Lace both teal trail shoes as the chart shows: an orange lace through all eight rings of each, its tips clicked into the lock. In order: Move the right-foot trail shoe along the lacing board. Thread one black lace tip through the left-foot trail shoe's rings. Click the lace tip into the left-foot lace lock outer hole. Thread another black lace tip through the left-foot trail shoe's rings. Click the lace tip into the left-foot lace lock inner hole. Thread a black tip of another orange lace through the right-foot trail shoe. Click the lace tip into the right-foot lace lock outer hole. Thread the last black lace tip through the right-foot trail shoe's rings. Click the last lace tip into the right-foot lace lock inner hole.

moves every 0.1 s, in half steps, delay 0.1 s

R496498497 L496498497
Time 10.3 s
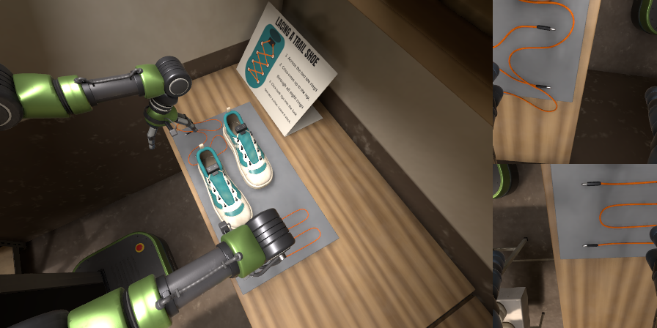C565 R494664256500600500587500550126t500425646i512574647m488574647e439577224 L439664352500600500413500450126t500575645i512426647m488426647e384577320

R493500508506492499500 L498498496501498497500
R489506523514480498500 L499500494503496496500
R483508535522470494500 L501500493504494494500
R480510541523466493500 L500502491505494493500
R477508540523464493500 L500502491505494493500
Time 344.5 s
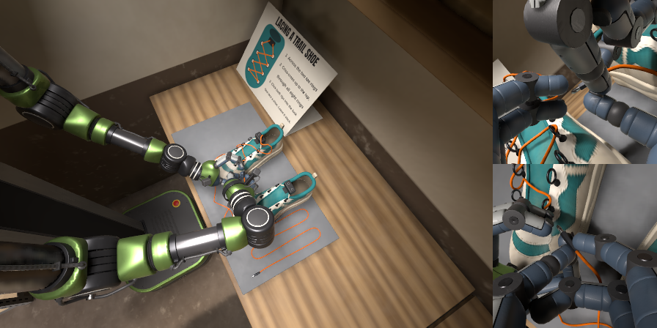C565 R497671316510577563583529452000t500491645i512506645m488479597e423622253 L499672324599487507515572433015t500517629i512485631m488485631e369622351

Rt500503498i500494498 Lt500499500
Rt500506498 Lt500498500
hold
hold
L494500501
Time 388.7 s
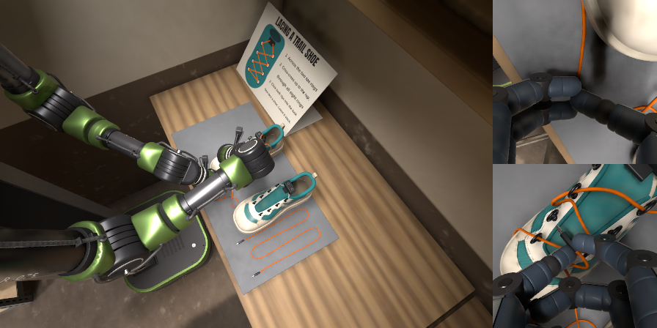C565 R494673336511591541598497482000t500493644i512506645m488479597e434621261 L469693312500600500600500501000t500505629i512496631m488496631e374622348

L488490497481458502500t500512500i500490499m500490499
L488490497481458502500t500512500i500488500m500488500
L488490497483458502500
L487490495483458502500
L488490494483458502500
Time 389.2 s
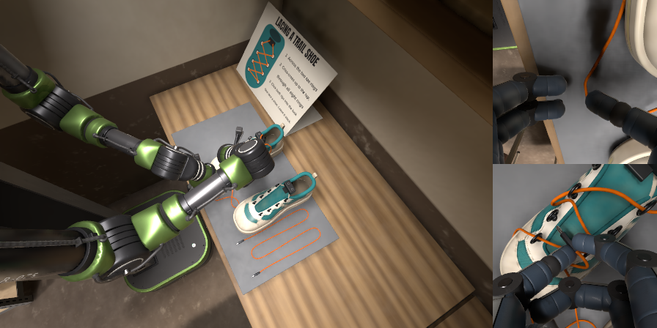C565 R494673336511591541598497482000t500493644i512506645m488479597e434621261 L467691312500599486595504530017t500518629i512484630m488484630e372622349

L489490496485458501500m500499500
L492492497485458501500
L492492497486458498500
L496494497486458498500
L498494496486458498500
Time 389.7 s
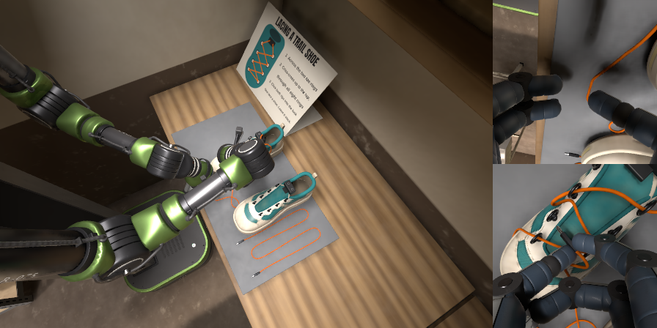C565 R494673336511591541598497482000t500493644i512506645m488479597e434621261 L465689311506597475581510557020t500520629i512482631m488482631e370622350

L501496497486456498500
L503498496488456497500
L504498498489456496500
L506500499491458495500
L510500497490458494500
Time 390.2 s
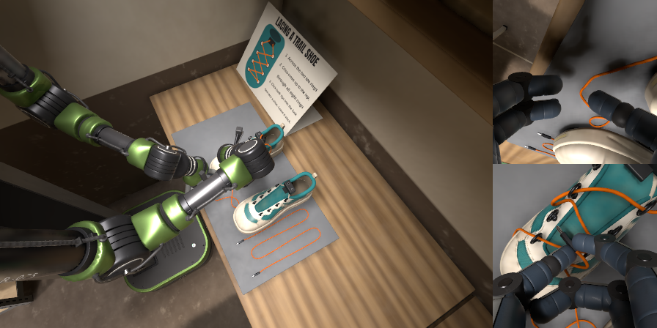C565 R494673336511591541598497482000t500493644i512506645m488479597e434621261 L466689310518593469557515581020t500520629i512482631m488482631e369622351

L512500497490456494500
L512500497490456494500
L513502498491456491500
L514502498493456490500
L514502498495456489500
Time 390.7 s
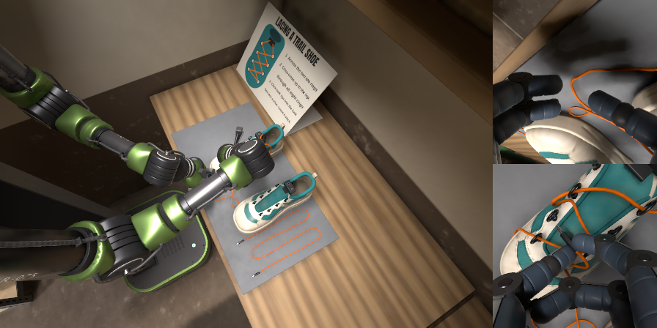C565 R494673336511591541598497482000t500493644i512506645m488479597e434621261 L469689310533590471529519594020t500520629i512482631m488482631e371622350

L513502496495458489500
L512502497496458487500
L513502496498458486500
L514502498497458484500
L513502496498460486500
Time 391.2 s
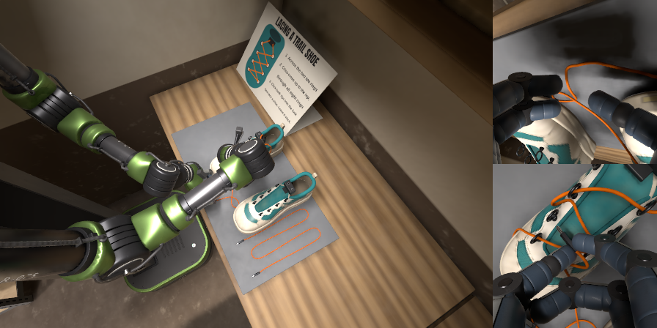C565 R494673336511591541598497482000t500493644i512506645m488479597e434621261 L472689309548586480503521598020t500520629i512482631m488482631e373622348

L508502498499472489500
L504500498
hold
hold
hold
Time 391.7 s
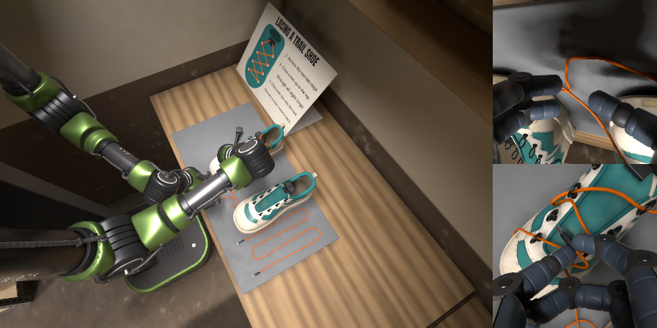C565 R494673336511591541598497482000t500493644i512506645m488479597e434621261 L475690309556582489486522597020t500520629i512482631m488482631e376622346

L507506497492496502500
L517514494486492502500
L525520492481490502500
L525520492482492504500
L519518493487494502500
L512514497
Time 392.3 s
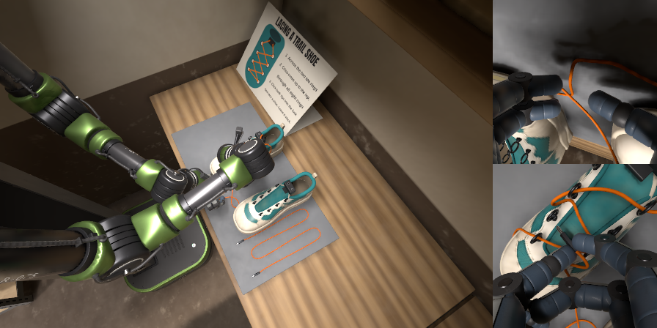C565 R494673336511591541598497482000t500493644i512506645m488479597e434621261 L478693308556582484482531593020t500520629i512482631m488482631e379622345

L507510497
L505510497498500501500
hold
hold
L501502502500502500500
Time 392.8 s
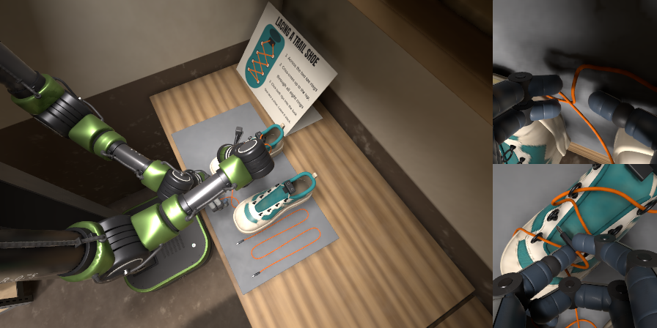C565 R493672336511591541598497482000t500493644i512506645m488479597e434621261 L480695307555581483479533592020t500520629i512482631m488482631e382621343

Lt500500501
hold
Lt500497501i500504500m500504500
Lt500496501i500505500m500505500
Lt500495500i500505500m500505500
Lt500495500i500505500m500505500
Lt500495500i500505500m500505500
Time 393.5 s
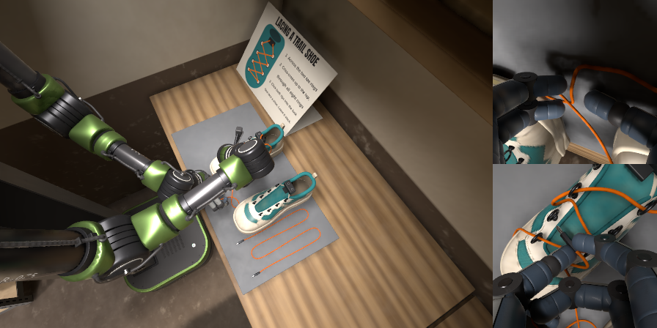C565 R494673336511591541598497482000t500493644i512506645m488479597e434621261 L480696307555582483480533592011t500515629i512486631m488486631e382621343

Lt500495500i500505500m500505500
Lt500495500i500505500m500505500
Lt500495500i500505500m500505500
Lt500495500i500505500m500505500
Lt500495500i500505500m500505500
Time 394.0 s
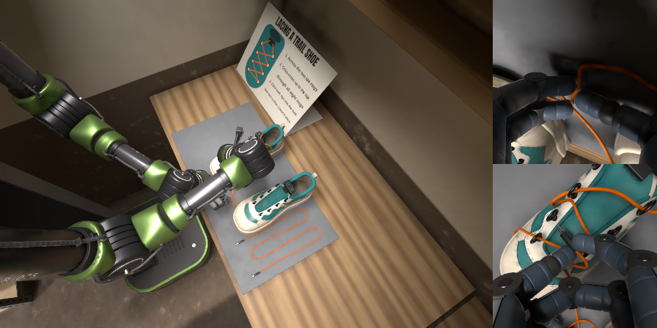C565 R494673336511591541598497482000t500493644i512506645m488479597e434621261 L481696307555581482480533592000t500507630i512493631m488493631e382621343

Lt500495500i500506500m500505500
Lt500498499i500502499m500501499
Lt500496497i500504498m500503498
Lt500493495i500506496m500505497
hold
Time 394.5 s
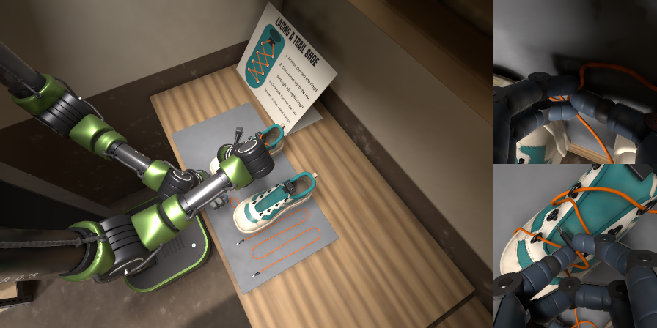C565 R494673336511591541598497482000t500493644i512506645m488479597e434621261 L481695307555581482480533592000t500505630i512495632m488496631e382621343

L494494501
L487488502
L481482502t500495497
L477478502t500496498i500504498m500502499
L471478500
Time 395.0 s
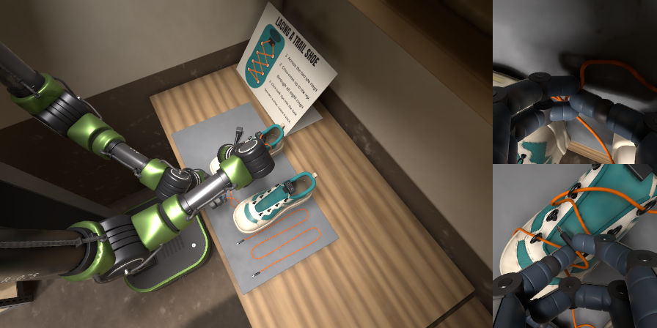C565 R494673336511591541598497482000t500493644i512506645m488479597e434621261 L479694308555582482480533592000t500505630i512495631m488497631e380622344

L473478500
L480486501
L489492501
L496498500
hold
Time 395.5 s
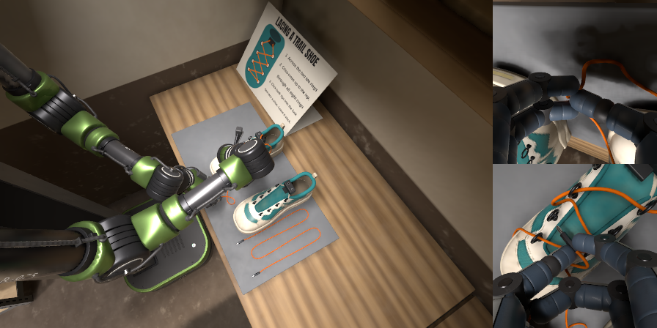C565 R494673336511591541598497482000t500493644i512506645m488479597e434621261 L475690308555581482480533592000t500505630i512495632m488497631e376622346

hold
L480492510
L461486521
L443482530
L440480531
L441478535
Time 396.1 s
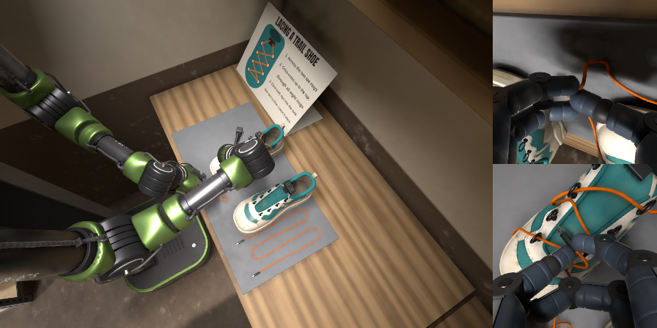C565 R494673336511591541598497482000t500493644i512506645m488479597e434621261 L467688312555581482480533592000t500505630i512495632m488497631e369622351

L448476539
L454470547500502500500
L460466555
L462462560
L465460561
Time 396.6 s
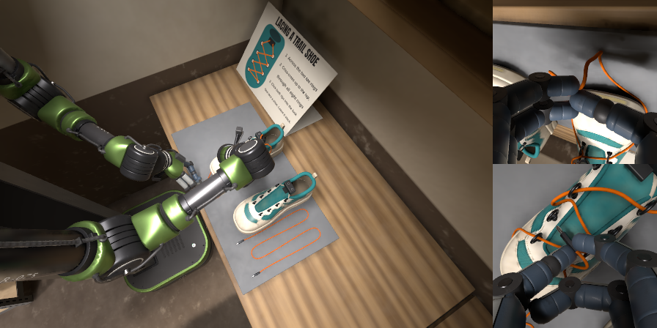C565 R494673336511591541598497482000t500493644i512506645m488479597e434621261 L458682322555582482481533592000t500505630i512495632m488497631e356621358

L469456559
L474452557501500497500
L483442548502500499500
L491434537
L500426527503498501500
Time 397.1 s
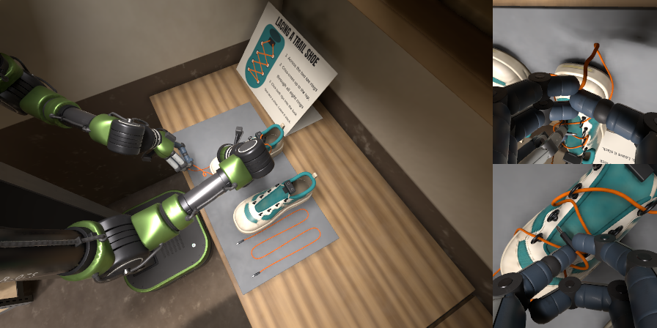C565 R493672336511591541598497482000t500493644i512506645m488479597e434621261 L453671333555581482482533592000t500505630i512495632m488497631e346619360

L503422521
L509420518
L509420518
L508420516500500500500
L509422514
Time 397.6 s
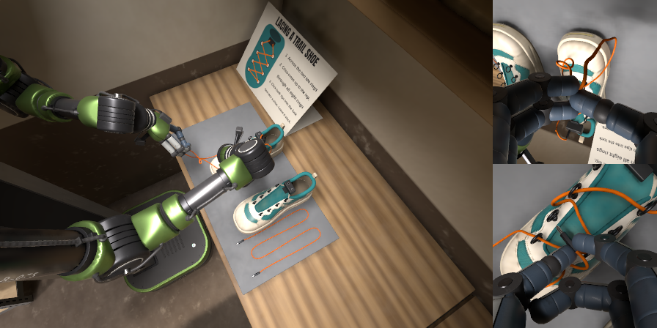C565 R494673336511591541598497482000t500493644i512506645m488479597e434621261 L454654338555582483481533593000t500505630i512495632m488497631e347619358

L514424502498502496500
L520426490497504495500
L525432474496506491500
L529436464496506491500
L530438457497508488500
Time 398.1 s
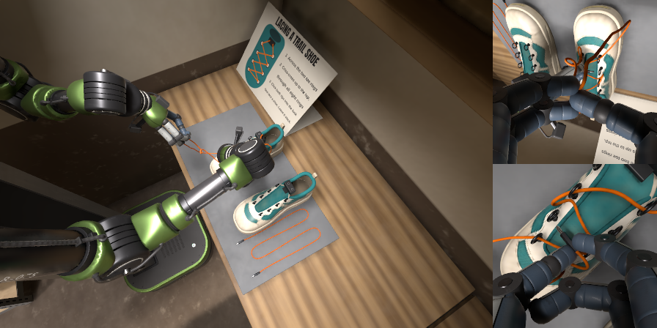C565 R494673336511591541598497482000t500493644i512506645m488479597e434621261 L459639336558579479485535592000t500505630i512495632m488497631e354621356

L529442459497508488500
L521458470
hold
hold
hold
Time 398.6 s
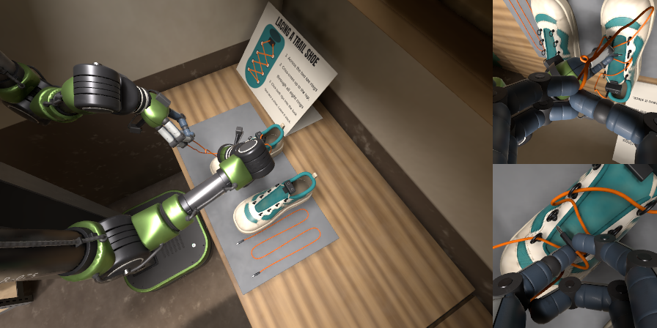C565 R494673336511591541598497482000t500493644i512506645m488479597e434621261 L463631330561576476490537592000t500505630i512495632m488497631e360622354

hold
L498496487499502498500
L500492478498504496500
L502488468497506495500
L503486465499506494500
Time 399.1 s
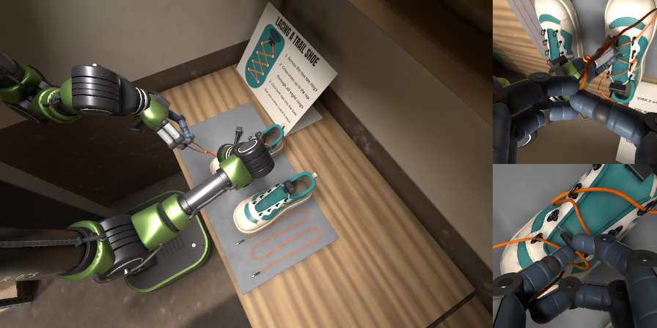C565 R494673336511591541598497482000t500493644i512506645m488479597e434621261 L464630328561575475491538592000t500505630i512495632m488497631e360622354

L502486463499506494500
L502486463497504495500
L501488464497504495500
L502488468497504495500
L500492478498504496500
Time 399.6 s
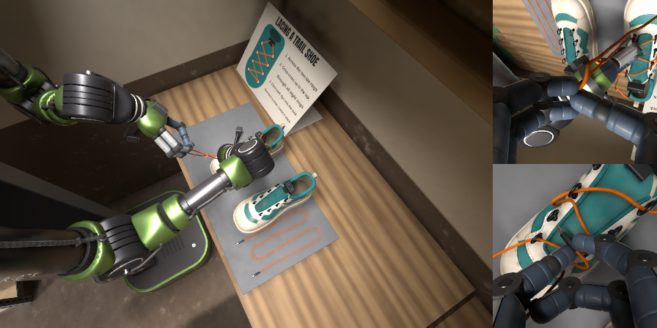C565 R494673336511591541598497482000t500493644i512506645m488479597e434621261 L465627320564572472497539592000t500505630i512495632m488497631e363622354

hold
hold
L497498499
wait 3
L499498489491512495500
L499498479482524491500
